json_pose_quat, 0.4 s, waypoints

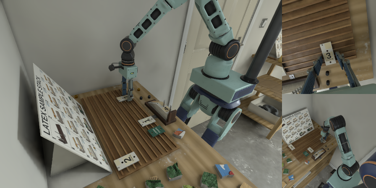R 478 -198 37, 1 0 -100, -1 -100 0, 55. Base. Camera 832 460 533, -47 -69 -55, -85 52 7
{"arm": {"position": [0.478, -0.198, 0.037], "rotation": [0.000, -1.000, 0.003, -0.003], "gripper": 0.055}, "base": [0.000, 0.000, 0.000]}

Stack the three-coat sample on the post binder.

{"arm": {"rotation": [0.000, -1.000, 0.005, 0.000], "gripper": 0.032}}
